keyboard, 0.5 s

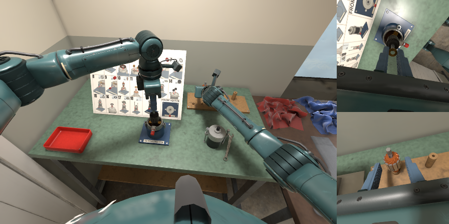R 179 472 612, 9 51 86, 100 -1 -10, 51. L -53 379 406, -1 100 0, 15 0 -99, 18. Base. Head 6 46. Camera 1398, 0 72 70, 100 0 0

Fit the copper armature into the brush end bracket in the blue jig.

R> d1 f10 w17 x3 L> x18
